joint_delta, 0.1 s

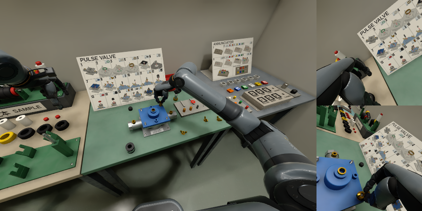R joints 41 45 -32 109 68 -73 -3, 588 -87 109, -1 4 -100, 57 82 3, 0, tips 15 38 123, 24 54 125, 6 45 63, -13 42 57. L joints 70 106 -58 113 -96 66 -134, 521 327 235, 0 0 -100, -97 -26 0, 46, tips 17 -4 124, 27 -89 125, 6 -44 75, -13 -40 66. Torso joints 628. Base. Head -8 45. Camera 131 -11 536, 70 -10 -71, -14 -99 0

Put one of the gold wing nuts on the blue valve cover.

R484509492539437496594501t500498500i500502499m500500500r500499501 L500501500501500500501501t500500500i500500500m500500500r500500500 B500500500 E500500
